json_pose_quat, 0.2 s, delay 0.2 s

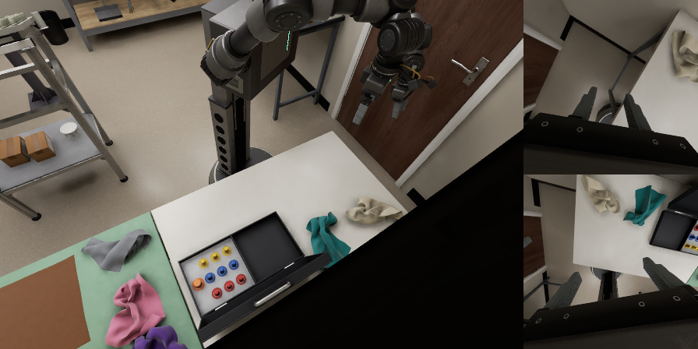R 547 -178 1303, 0 0 -100, 0 -100 0, 110. L 637 162 1083, 26 -4 -97, -16 -99 0, 49. Base. Camera 612 -845 1835, -28 47 -84, 82 57 5
{"right": {"position": [0.547, -0.178, 1.303], "rotation": [0.001, -1.000, 0.000, 0.001], "gripper": 0.110}, "left": {"position": [0.637, 0.162, 1.083], "rotation": [0.010, 0.988, -0.077, 0.131], "gripper": 0.049}, "base": [0.000, 0.000, 0.000]}

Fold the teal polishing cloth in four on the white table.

{"right": {"position": [0.546, -0.177, 1.303], "rotation": [0.000, -1.000, 0.000, 0.000]}, "left": {"position": [0.637, 0.163, 1.084], "rotation": [0.011, 0.988, -0.077, 0.132]}, "base": [0.011, -0.001, -0.213]}
